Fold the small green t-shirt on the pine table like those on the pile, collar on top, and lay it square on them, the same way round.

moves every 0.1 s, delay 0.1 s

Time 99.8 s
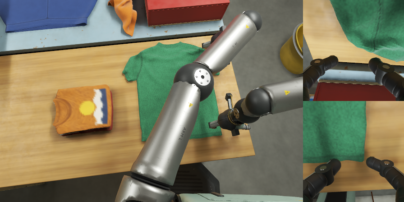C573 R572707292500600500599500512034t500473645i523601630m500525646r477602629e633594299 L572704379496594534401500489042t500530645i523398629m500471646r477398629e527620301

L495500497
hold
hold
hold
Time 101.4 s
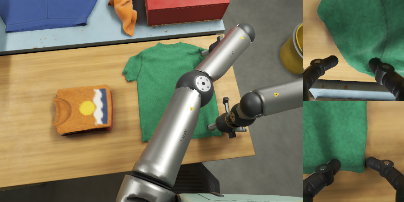C573 R573717291500600500599500512034t500473645i523601630m500525646r477602629e631600301 L573717377496594534401500489042t500530645i523398629m500471646r477398629e529627299

R500508499 L498509498
R499507499 L498507498
R499504499 L499504497
hold
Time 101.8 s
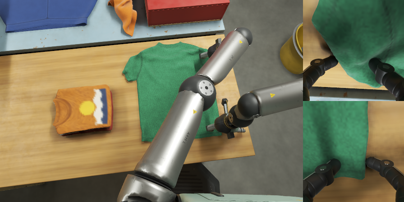C573 R573721291500600500599500512034t500473645i523601630m500525646r477602629e631604301 L573721377496594534401500489042t500530645i523398629m500471646r477398629e532631297

hold
hold
R499501499
R499502499
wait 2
R499502499t500503500i500501499m500497500 L497499498t500496500m500503500
R498502499t500504500m500496500 Lt500495500m500505500
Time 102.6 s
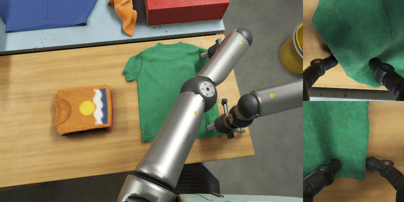C573 R573721291499600500599500512034t500474645i523601630m500525646r477602629e631604301 L573721377496594534401500489042t500530645i523398629m500471646r477398629e531631297

R497502498 L496500498t500495500
R497501498t500504500m500496500 Lt500495500m500505500
R497501499t500504500m500496500 L497499498t500495500m500505500
R497501499t500504501m500496501 L497499498t500495500m500505500
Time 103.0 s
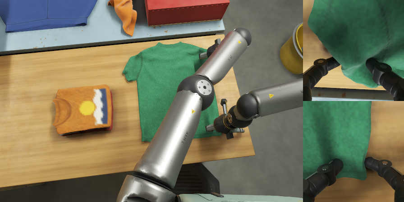C573 R572721291499600500599501512026t500478644i523601631m500522646r477602629e630604302 L572721377496594534401500489031t500525645i523398629m500477646r477398629e529631298

Rm500496501 L496500498t500495500m500505500
R498501499t500504500m500496500 Lt500495500m500505500
R497502499t500505500m500494500 L497500498t500495500m500505500
R497502499t500505500m500494500 L497500498t500495500m500505500
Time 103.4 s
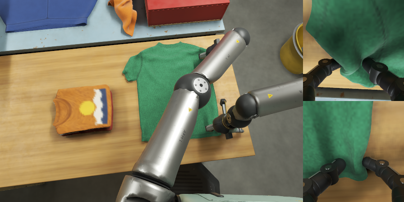C573 R571721291500600500599500512019t500481645i523601631m500518647r477602629e629604302 L571721377496594534401500489020t500520645i523398629m500482647r477398629e527630299

R497501499t500504500m500495500 L497500498t500495500m500505500
R497501499t500504500m500494500 L497500498t500495500m500505500
Rt500504500m500494500 L497500498t500495500m500505500
Rt500504501m500495500 Lt500495500m500505500
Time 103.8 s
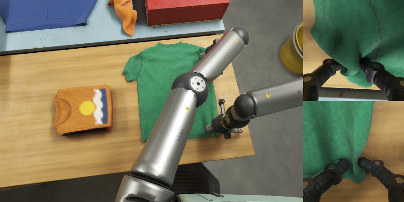C573 R570721291499600500599500512008t500486645i523601631m500512647r477602629e628604302 L570721377496594534401500489010t500515645i523398629m500488647r477398629e525630300

R500501499t500504501m500494500 L498500498t500495500m500505500
Rt500504500m500494500 Lt500495500m500506500
Rt500505500m500494500 Lt500495500m500506500
Rt500501500m500493499 Lt500497500m500507499
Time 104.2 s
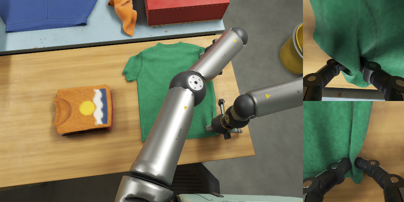C573 R570721291499600500599501512001t500489646i523601631m500508648r477602629e628604302 L569721376496594534401500489002t500512646i523398629m500492648r477398629e525630300

Rt500504498m500493497 Lt500499499m500508498
Rt500511495i500499500m500484492r500496503 Lt500492497i500501501m500512495r500502501
Rt500517492i500496503m500477487r500494505 L499501498t500486494i500504504m500520490r500506505
Rt500518492i500494505m500474486r500494505 Lt500481491i500506505m500525485r500506505
Ri500495504r500494505 Li500506505r500506505
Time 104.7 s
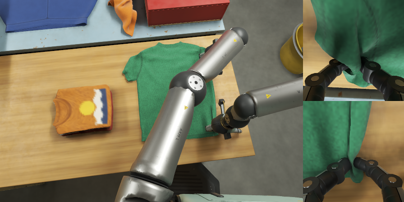C573 R570721291499600500599501512000t500489645i523595635m500506647r477598632e628604302 L570721376496594534401500489001t500512646i523399631m500494648r477401632e525630300

Ri500496503r500494505 Li500506505r500506505
Rr500493505 Li500506505r500507505
Ri500497502r500493504 Li500507505r500507504
Rr500493504 Lr500507504
